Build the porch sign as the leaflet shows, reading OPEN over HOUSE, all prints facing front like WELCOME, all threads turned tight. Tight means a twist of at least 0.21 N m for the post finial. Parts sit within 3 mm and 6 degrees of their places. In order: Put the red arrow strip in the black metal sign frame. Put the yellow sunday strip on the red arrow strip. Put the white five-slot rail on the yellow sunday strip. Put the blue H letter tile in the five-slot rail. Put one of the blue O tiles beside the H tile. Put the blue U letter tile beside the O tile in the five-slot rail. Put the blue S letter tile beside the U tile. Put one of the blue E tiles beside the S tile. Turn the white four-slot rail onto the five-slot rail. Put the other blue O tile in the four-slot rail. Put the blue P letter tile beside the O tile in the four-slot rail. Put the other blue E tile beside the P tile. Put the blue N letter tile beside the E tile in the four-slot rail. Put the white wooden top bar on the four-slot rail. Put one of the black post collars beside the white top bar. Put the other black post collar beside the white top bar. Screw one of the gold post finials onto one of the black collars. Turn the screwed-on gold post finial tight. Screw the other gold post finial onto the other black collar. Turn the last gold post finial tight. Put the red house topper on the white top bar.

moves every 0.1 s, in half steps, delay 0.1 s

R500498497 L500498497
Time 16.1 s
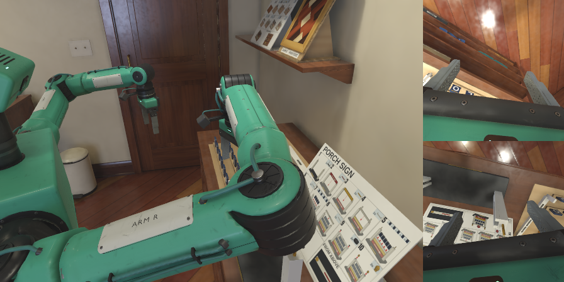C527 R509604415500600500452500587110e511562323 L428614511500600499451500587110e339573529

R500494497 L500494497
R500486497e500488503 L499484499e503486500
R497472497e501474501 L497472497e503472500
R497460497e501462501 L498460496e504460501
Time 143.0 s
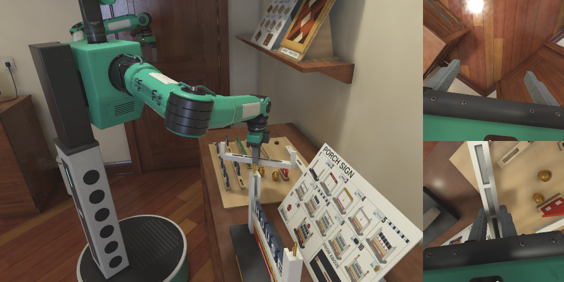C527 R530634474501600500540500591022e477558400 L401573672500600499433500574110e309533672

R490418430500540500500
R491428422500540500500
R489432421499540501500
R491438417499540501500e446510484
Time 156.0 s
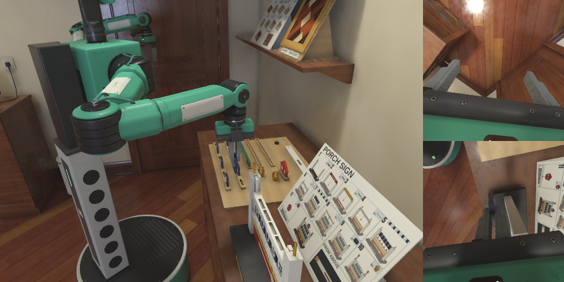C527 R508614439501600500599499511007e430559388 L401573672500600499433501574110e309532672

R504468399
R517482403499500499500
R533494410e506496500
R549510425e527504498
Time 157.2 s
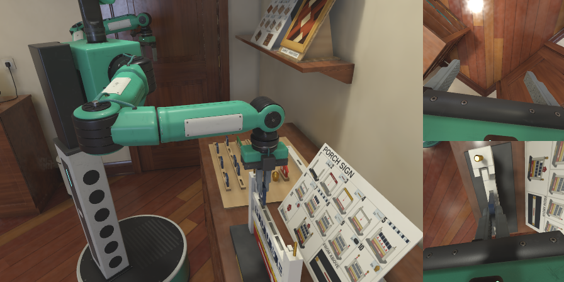C527 R524617405500600499599500512007e433559388 L401573672500600499433500574110e309532672

hold
R499500501
R497504500
R497508500
R497510500
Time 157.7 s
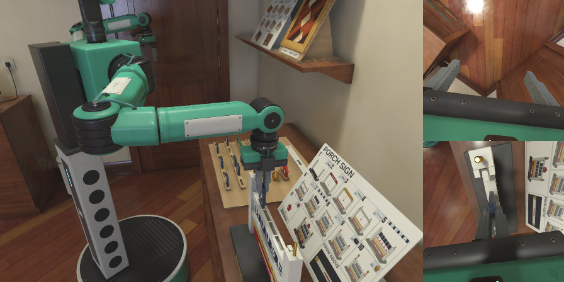C527 R524618405500600499599500512007e433559388 L401573672500600499433500574110e309532672

R499510499
R499510499
R497510500
R497510500e500508500
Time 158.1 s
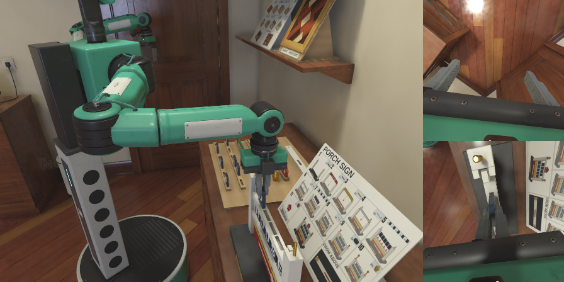C527 R524620405500600499599500512007e433559388 L401573672500600499433500574110e309532672

R497506500e500508500
R499502499
hold
hold
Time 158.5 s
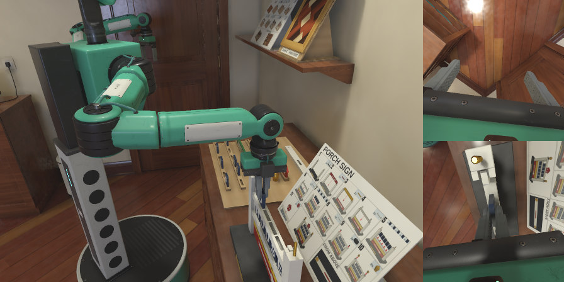C527 R524622405500600499599500512007e433560388 L401573672500600499433500574110e310533672

hold
hold
R497498500
hold
hold
R497498500500500500515
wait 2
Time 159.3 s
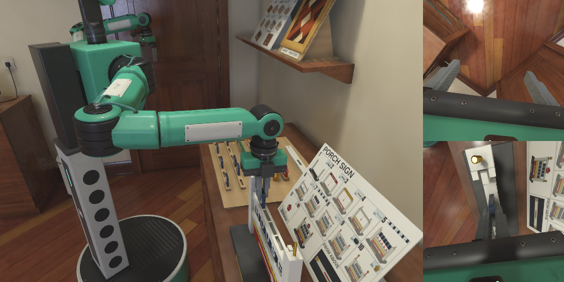C527 R524622405500600499599500512008e433560388 L401573672500600499433500574110e310533672

hold
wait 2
R497482500
R497464500
R496452507
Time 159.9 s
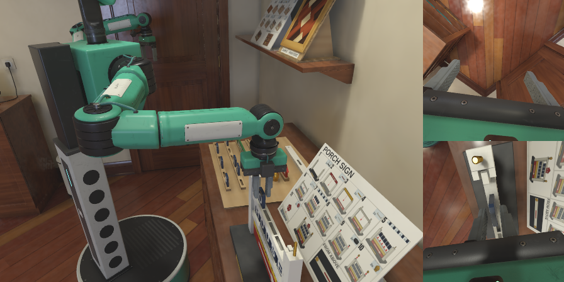C527 R524621405500600499599500512022e433560388 L401573672500600499433500574110e310533672

R495450520e500496500
R493442540e506494500
R492438561500500500506e511490500
R489444581e517494500
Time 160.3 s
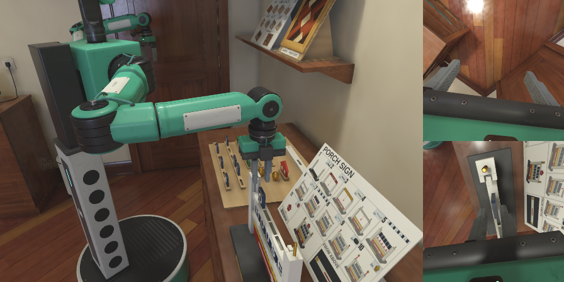C527 R523610409500600499599500512022e433558388 L401573672500600499433500574110e309532672

R487458595
R486484602
R484508604e537498502
R483530599e538506503 Le500504500
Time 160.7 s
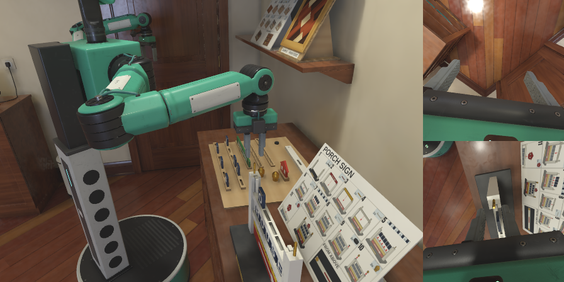C527 R521602429501600499599500512028e438556389 L401573672500600499433500574110e309532672

R481544595e540508505
R480554591e543500507
R478560587e548502510
R480566583
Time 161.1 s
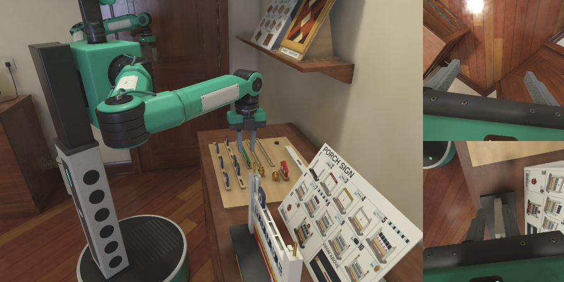C527 R517611449500600499599500512028e447557390 L401573672500600499433500574110e310533672

R477568580
R477570577
R475572576e573502522 Le501500501
R475574576503502500500e581504528
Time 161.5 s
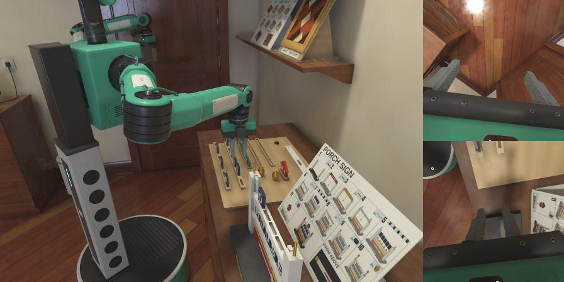C527 R513625467500600499599500512028e460556393 L401573672500600499433500574110e310533672

R474572574e587504536
R474574571 Le499494499
R473572569
R476564560
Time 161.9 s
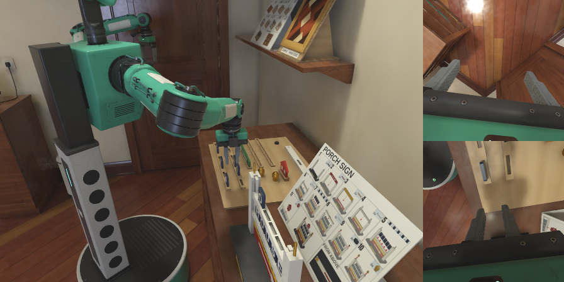C527 R508642482500600499599500511028e478556400 L401573673500600499433500574110e309533672

R479556549
R488542530
R493530513
R496514502
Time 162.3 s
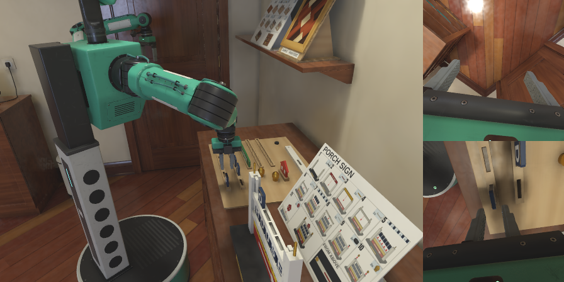C527 R504654493500600500599500511028e493557411 L401574673500600499433500574110e309533671

R497504500
hold
hold
R499514499
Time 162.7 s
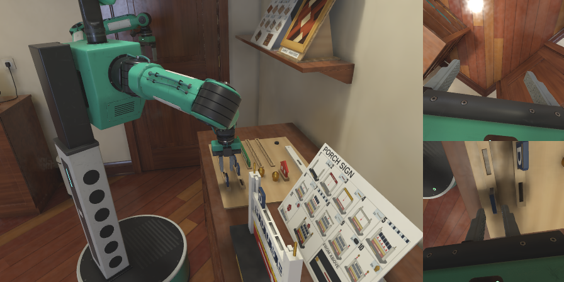C527 R504656494501600500599499511028e495558412 L401573672500600499433500574110e309533671

R499532499
R499540499
R500538500
R500530500
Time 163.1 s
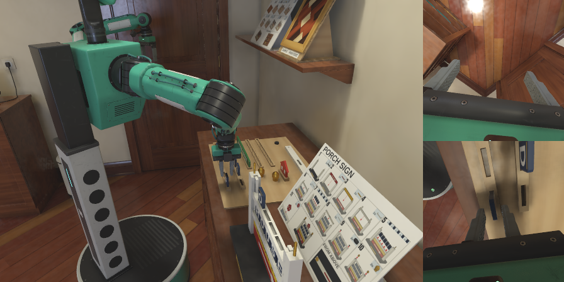C527 R504663494500600500599500511028e498559415 L401573672500600499433500574110e309533671

R499520499
R499508499
hold
hold
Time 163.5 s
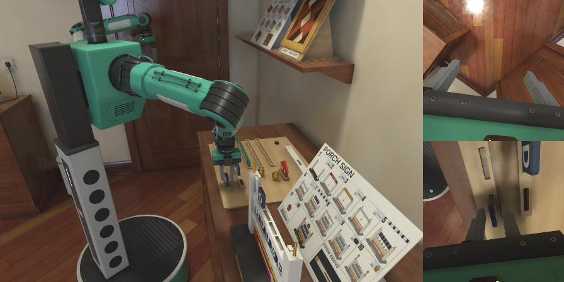C527 R504667494501600500599499511028e500560417 L401573672500600499433500574110e309533671

R499498499500500500472
hold
hold
hold
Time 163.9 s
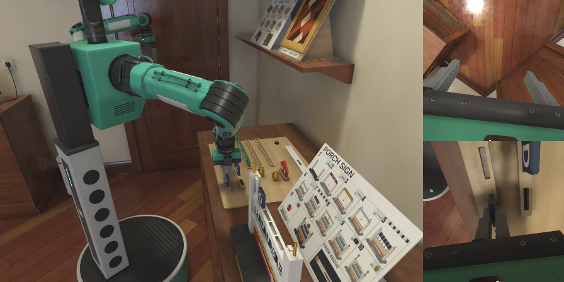C527 R504667494500600500599500511007e500560417 L401573672500600499433501574110e309533671

hold
hold
R499482499
R500462497
R503446489
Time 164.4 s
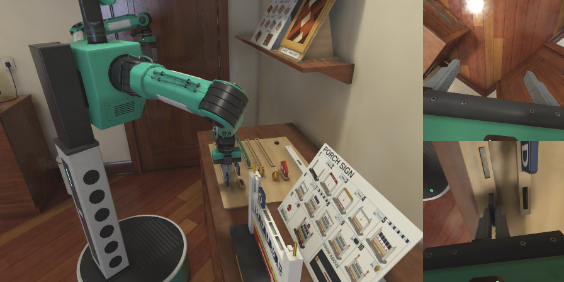C527 R504665493500600500599500511007e499559416 L401573673500600499433500574110e309533671

R508440474
R514436450e426486444
R518434429e405488432
R513436413e388486435
